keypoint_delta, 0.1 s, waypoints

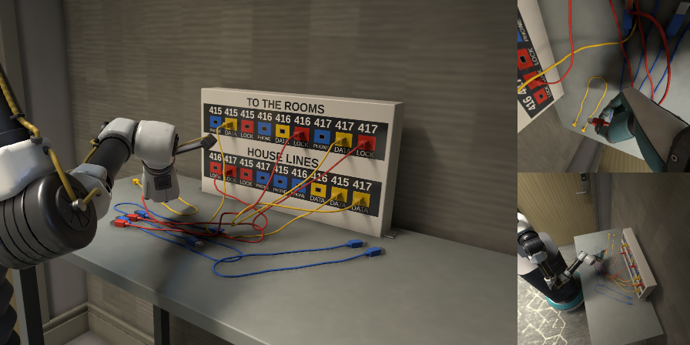R -213 275 953, -31 10 95, 16 99 -5, 2, tips 15 33 125, 16 57 126, 7 44 66, -10 42 59, -22 41 53. Base. Camera 1219, 1 26 97, 100 -3 0

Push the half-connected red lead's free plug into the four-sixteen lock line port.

R495508514531486507525478509t501508498i501492498m500500499r500500500l501500499 B500500500
